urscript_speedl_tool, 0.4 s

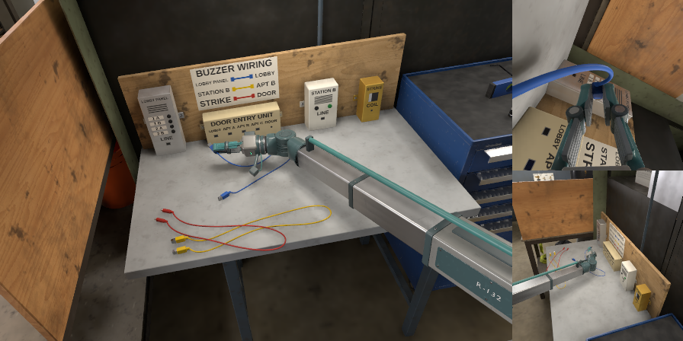R -194 737 981, -100 4 4, -6 -87 -50, 12. Base. Camera 824, -6 65 76, 100 9 0

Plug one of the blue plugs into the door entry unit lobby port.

speedl(in_tool([-0.035, -0.072, 0.010, 0.12, -0.68, 0.78]), a=5)
rq_move(255)
set_base([0.000, 0.000, 0.000])
